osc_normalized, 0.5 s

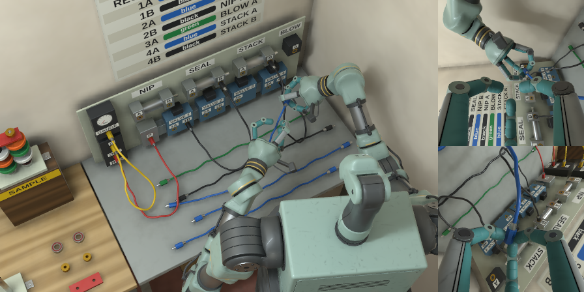R 608 25 253, 29 64 -72, 52 52 68, 11, tips 0 -18 133, 9 8 131, -8 7 131. L 490 64 305, 87 -50 -1, -22 -37 -90, 29, tips 0 23 133, 20 -11 132, -19 -11 133. Base. Camera -430 302 1761, 51 -4 -86, -8 -100 -1

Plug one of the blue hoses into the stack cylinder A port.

[0.000, 0.000, 0.000, 0.000, 0.000, 0.000, 1.00, 0.000, 0.000, 0.000, 0.000, 0.000, 0.000, 0.000, 0.000, 0.000, 0.118, -0.034, -0.123, -0.146, 0.043, 0.014, 0.59, 0.000, 0.000, 0.000, 0.000, 0.000, 0.000, 0.000, 0.000, 0.000, 0.000, 0.000, 0.000]
